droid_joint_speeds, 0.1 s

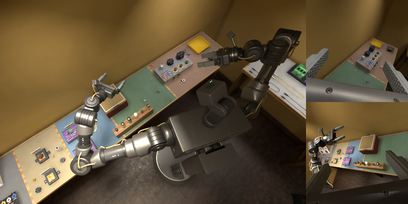R joints 132 40 -49 135 -66 19 9, 325 -65 674, 42 78 -47, 65 -62 -44, 110. L joints -5 78 43 128 -49 15 -82, 470 376 511, 73 -64 -25, -67 -75 -3, 110. Torso joints 907. Base. Camera -78 327 1279, 40 -14 -91, -32 -95 1

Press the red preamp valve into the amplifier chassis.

[-0.02, 0.02, 0.00, 0.00, 0.00, 0.01, -0.02, 0.00, 0.00, 0.01, -0.01, 0.00, 0.00, 0.00, 0.01, 0.00, 0.000, -0.061, -0.001, 0.38]
